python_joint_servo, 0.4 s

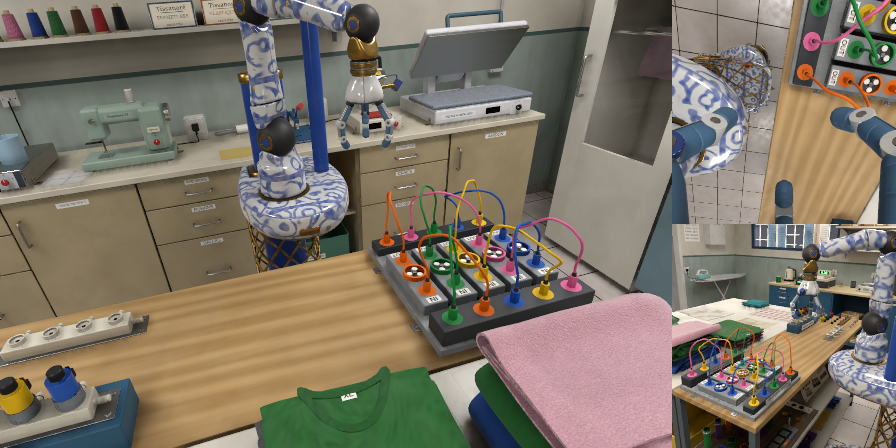R joints -45 -8 -7 114 -1 74 58, 307 186 321, 0 0 -100, 94 -34 0, 89, tips 0 -53 147, 45 26 147, -45 26 147. Torso joints 585. Base. Camera 1201 -126 612, -85 21 -48, 28 96 -7
arm.servo_j([-0.786, -0.146, -0.127, 1.986, -0.017, 1.300, 1.015])
arm.gripper.move(0.089)
arm.move_thumb(0.000, -0.053, 0.147)
arm.move_index(0.045, 0.026, 0.147)
arm.move_middle(-0.045, 0.026, 0.147)
torso.move(0.585)
base.move(0.000, 0.000, 0.000)

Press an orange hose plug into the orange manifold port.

arm.servo_j([-0.768, -0.182, -0.146, 1.961, -0.028, 1.364, 0.979])
arm.gripper.move(0.090)
